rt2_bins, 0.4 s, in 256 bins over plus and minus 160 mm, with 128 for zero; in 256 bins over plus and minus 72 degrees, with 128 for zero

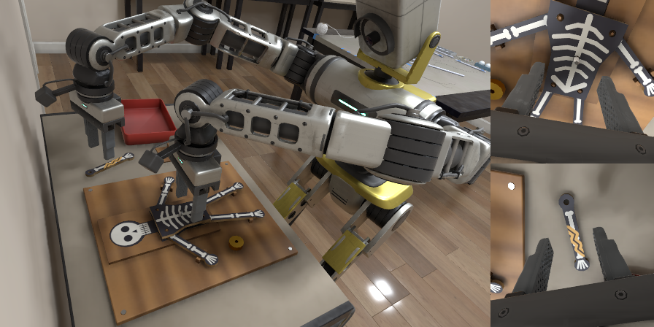R 576 -264 49, 0 0 -100, 24 -97 0, 45. L 495 -35 47, 0 0 -100, -11 -99 0, 58. Base. Camera 746 327 483, -58 -56 -59, -77 61 18

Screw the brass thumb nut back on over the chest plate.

0 128 128 128 128 128 128 151 109 163 138 128 128 156 128 128 128 128
